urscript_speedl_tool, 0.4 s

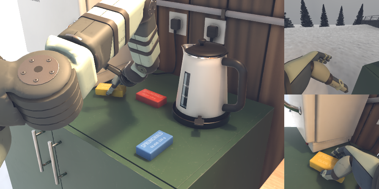R -119 491 996, -60 77 20, 22 -8 97, 45, tips 13 11 105, 18 69 105, 3 69 105, -11 69 102. L -795 314 871, 45 65 62, 79 4 -61, 81, tips 13 10 103, 18 -89 104, 3 -89 105, -11 -90 102. Camera 521, -1 46 89, 100 2 0

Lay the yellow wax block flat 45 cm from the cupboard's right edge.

speedl(in_tool([0.105, -0.160, -0.024, -0.22, -0.01, 0.27]), a=5) # right
rq_move(159) # right
set_thumb([0.000, 0.000, 0.000]) # right
set_index([0.000, -0.004, 0.000]) # right
set_middle([0.000, -0.002, 0.000]) # right
set_ring([0.000, -0.002, 0.000]) # right
speedl(in_tool([-0.001, 0.001, -0.002, 0.00, 0.00, 0.00]), a=5) # left
rq_move(0) # left
set_thumb([0.000, 0.000, 0.000]) # left
set_index([0.000, 0.000, 0.000]) # left
set_middle([0.000, 0.000, 0.000]) # left
set_ring([0.000, 0.000, 0.000]) # left
